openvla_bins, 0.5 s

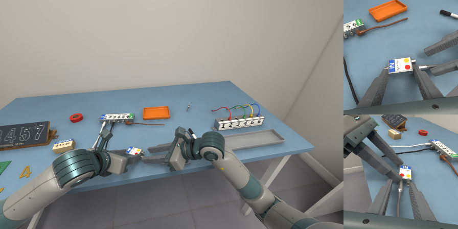R -90 158 578, -82 24 52, 33 -55 77, 40. L -166 162 596, 24 15 96, 95 19 -27, 59. Camera 504, 0 -81 -58

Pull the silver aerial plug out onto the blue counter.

120 134 136 128 128 128 80 128 128 128 128 128 128 98
